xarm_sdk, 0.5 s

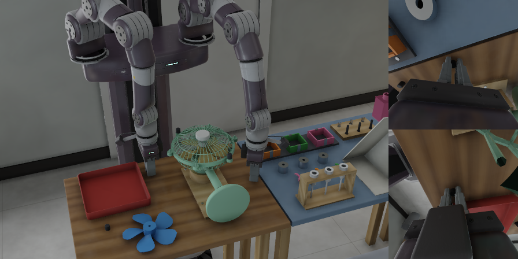R 327 -69 756, 0 0 -100, 100 0 0, 14. L 470 246 756, -1 -1 -100, 87 -49 -1, 14. Base. Camera 1607 -294 1792, -79 24 -56, 30 95 -3
right.set_servo_cartesian([327.5, -69.2, 755.8, -179.8, -0.1, 90.2])
right.set_gripper_position(125)
left.set_servo_cartesian([470.5, 246.0, 755.7, -179.7, 0.5, 60.5])
left.set_gripper_position(125)
base.move(0.0, 0.0, 0.0)

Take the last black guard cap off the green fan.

right.set_servo_cartesian([327.3, -69.6, 757.1, -179.9, -0.1, 90.2])
right.set_gripper_position(306)
left.set_servo_cartesian([470.4, 246.3, 756.6, -179.7, 0.5, 60.6])
left.set_gripper_position(306)
base.move(0.0, 0.1, 0.0)
